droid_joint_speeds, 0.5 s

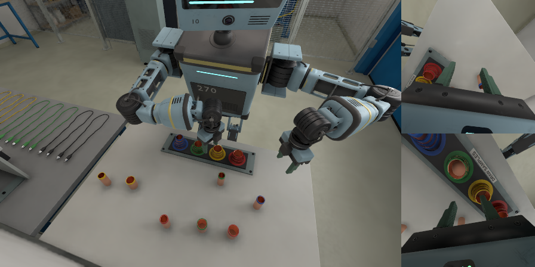R joints 100 8 -84 113 81 -97 43, 336 36 97, -1 1 -100, -87 49 1, 54. L joints 114 75 -86 130 94 -93 -6, 368 330 153, 1 -1 -100, 87 49 0, 58. Torso joints 445. Base. Camera 801 143 727, -62 -20 -75, -31 95 0

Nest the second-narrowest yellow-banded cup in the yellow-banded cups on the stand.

[0.04, 0.52, 0.06, -0.09, 0.05, 0.05, -0.61, 0.51, -0.01, 0.00, 0.00, 0.00, 0.00, 0.00, 0.00, 0.47, 0.001, 0.000, 0.000, 0.000]
